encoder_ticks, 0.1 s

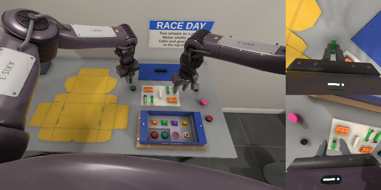R joints 92 25 -109 79 -72 4 123, 543 -136 77, 1 0 -100, -36 93 -1, 37. L joints 96 16 -124 65 -62 18 3, 591 142 58, 0 0 -100, 65 -76 0, 13. Torso joints 723. Base. Head 7 57. Camera 127 9 640, 54 7 -84, 12 -99 0
3095,2337,809,2949,1225,2099,3452,37,3137,2226,639,2788,1345,2249,2078,13,723,0,0,2048,2127,2696

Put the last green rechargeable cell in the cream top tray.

3145,2445,778,3081,1230,2100,3348,46,3158,2207,646,2848,1342,2241,2045,0,721,0,0,2048,2126,2696
